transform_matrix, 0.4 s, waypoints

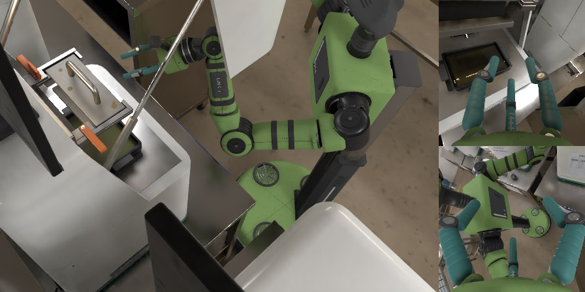R 306 -152 711, -20 78 -59, 98 18 -9, 102. L 656 122 594, 91 13 -39, 37 -69 63, 50. Camera 489 849 1538, -6 -48 -87, -100 -3 9
right matrix: -0.032 0.980 -0.198 0.306 0.599 0.177 0.781 -0.152 0.800 -0.094 -0.592 0.711; gripper: 0.102
left matrix: 0.191 0.366 0.911 0.656 0.717 -0.686 0.126 0.122 0.671 0.629 -0.394 0.594; gripper: 0.050

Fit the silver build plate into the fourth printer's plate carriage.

right matrix: -0.031 0.980 -0.198 0.306 0.599 0.177 0.781 -0.151 0.800 -0.094 -0.592 0.711
left matrix: 0.194 0.368 0.909 0.658 0.717 -0.686 0.125 0.122 0.670 0.628 -0.397 0.591
